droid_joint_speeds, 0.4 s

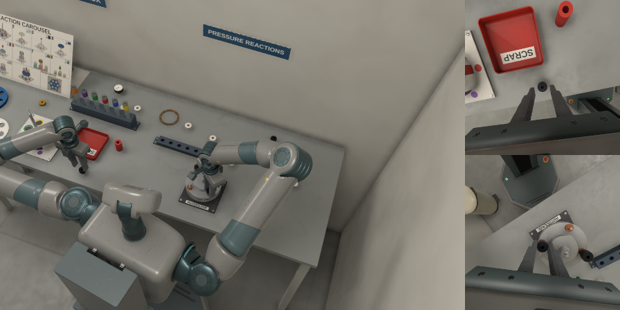R joints 131 16 -125 127 -66 53 123, 430 -53 110, 1 0 -100, 52 85 0, 27. L joints 106 103 -100 140 92 -96 42, 297 486 54, 0 0 -100, 8 -100 0, 40. Torso joints 585. Base. Camera -333 -439 1623, 52 21 -83, 46 -89 6

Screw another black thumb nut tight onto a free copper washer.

[0.23, -0.20, -0.29, -0.01, 0.28, -0.33, 1.54, 0.93, 0.00, 0.00, 0.00, 0.00, 0.00, 0.00, 0.00, 0.69, 0.001, 0.000, 0.000, 0.000]
